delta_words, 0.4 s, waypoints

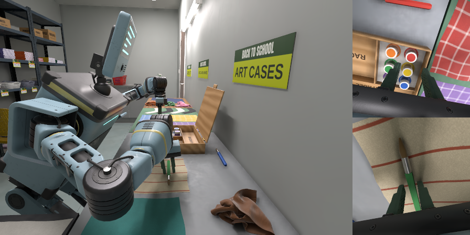R -23 381 672, 13 98 17, -99 14 -6, 26. L -99 265 1134, 0 100 0, -6 0 100, 45. Base. Camera 398, 0 23 97, 100 -2 0

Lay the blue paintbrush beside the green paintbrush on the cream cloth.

R up 10 open 1 B500500500
